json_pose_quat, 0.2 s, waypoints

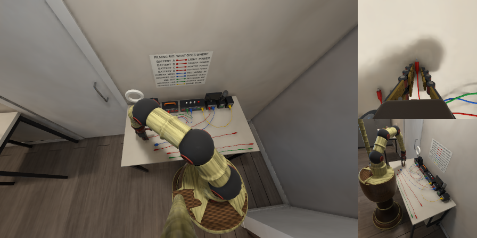R 447 443 20, 0 2 -100, 100 8 0, 19. Base. Head -6 61. Camera 42 191 1051, 48 -6 -88, -11 -99 0
{"arm": {"position": [0.447, 0.443, 0.020], "rotation": [0.005, -0.677, -0.736, -0.006], "gripper": 0.019}, "base": [0.000, 0.000, 0.000], "head": [-0.109, 1.065]}

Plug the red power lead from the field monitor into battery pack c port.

{"arm": {"position": [0.447, 0.443, 0.019], "rotation": [0.006, -0.677, -0.736, -0.005], "gripper": 0.000}}
